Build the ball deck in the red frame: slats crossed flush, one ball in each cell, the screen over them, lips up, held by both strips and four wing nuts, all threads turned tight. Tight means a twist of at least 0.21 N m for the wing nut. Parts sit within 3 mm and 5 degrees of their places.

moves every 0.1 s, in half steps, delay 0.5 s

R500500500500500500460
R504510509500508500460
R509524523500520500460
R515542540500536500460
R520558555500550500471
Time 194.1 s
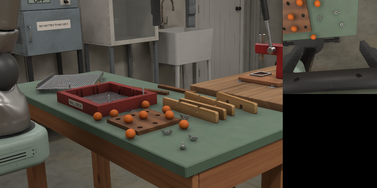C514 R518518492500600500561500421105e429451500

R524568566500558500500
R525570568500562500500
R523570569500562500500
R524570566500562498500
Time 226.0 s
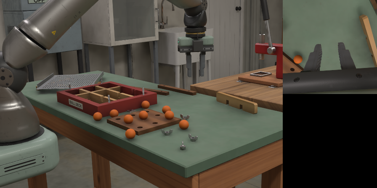C514 R551566571500600500598500517030e484484515

R527500492
hold
hold
R500500500500500500500
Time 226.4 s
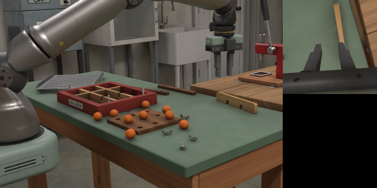C514 R569565565499600500593500538030e494501517

R500500500
R500502500
R498516500
R500536500
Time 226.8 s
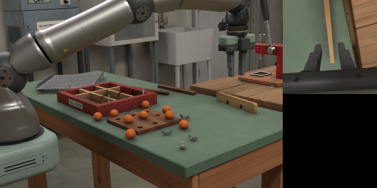C514 R574565563500600500590500543030e496505518

R500558502
R500574502
R498578502
R498570500
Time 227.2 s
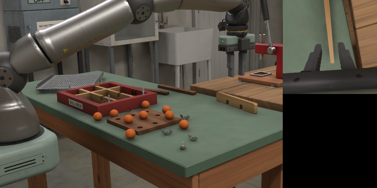C514 R574566563500600500590500543030e496505518

R500554500
R500536500
R500520500
R500510500
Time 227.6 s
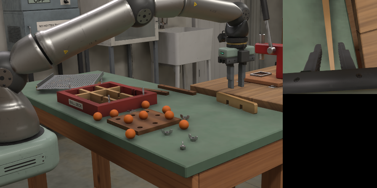C514 R574579563500600500590500543030e497509517

hold
hold
R500500500500498500470
hold
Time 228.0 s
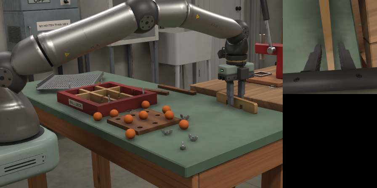C514 R574590563500600500590500543030e499512517

R500500500500500500500
hold
hold
hold
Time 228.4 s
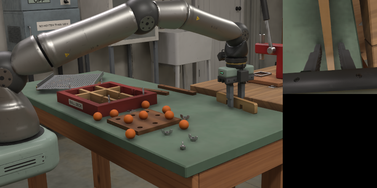C514 R574591563500600500590500543030e499512517

R500474500
R494448501500502500500
R477426505500510500500
R455418510500518500500e470426484
R430428515500526500500e459412480
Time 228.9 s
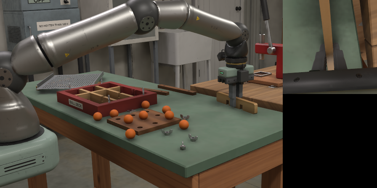C514 R574591563500600500590500543011e499512517

R412452519500532502500
R403474523500536502500
R401488523500538500500
R400496521500538500500
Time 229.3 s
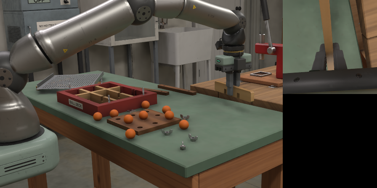C514 R569576565500600500593500537011e494501515

R400498521500538502500
R400498521500538502500
R402500521500536502500
R401500523500536502500
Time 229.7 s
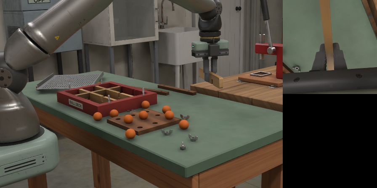C514 R546569570501600500600499507011e482482513

R401500523498538500500
R400498521498538500500
R400498521500536502500
R400500521500538502500
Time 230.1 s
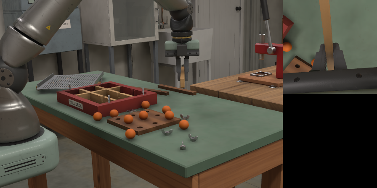C514 R524569574500600501598500479011e470471515

R403500523500538500500
R401500523500538500500
R402502521500536502500
R406518520500536502500
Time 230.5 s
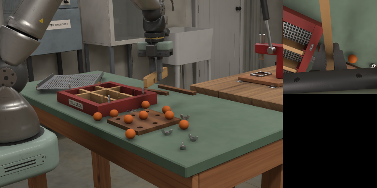C514 R502569579500600500588500452011e457463517

R416534518500532500500
R448542513500520500500
R479544507
R496528501500502502500
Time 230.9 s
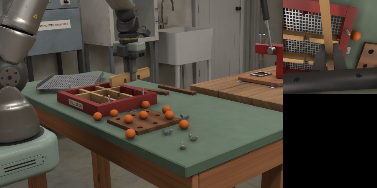C514 R483569584500600500573500431011e446458520

R498508500
hold
R500500500
hold
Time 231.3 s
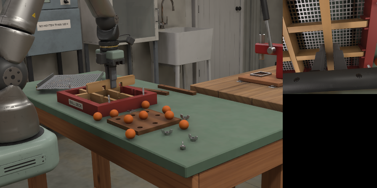C514 R470578586500600500561500421011e443459525

R502502500
R502504502
R502506502
R500508500
R500510500
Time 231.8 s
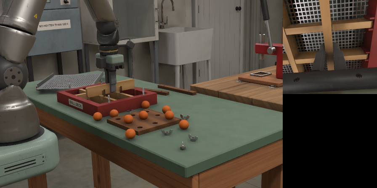C514 R470579586500600500561500420011e444459525

R500512500
R500512500
R500512500
R500512500
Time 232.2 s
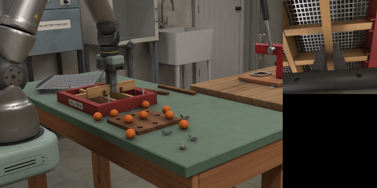C514 R471581587500600500561500420011e445460526

R500510500
R500510500
R500512500
R500512500
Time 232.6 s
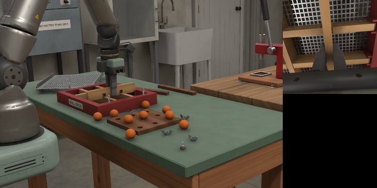C514 R471583587500600500561500421011e446461527

R500510500
R500510500
R500512500
R500512500
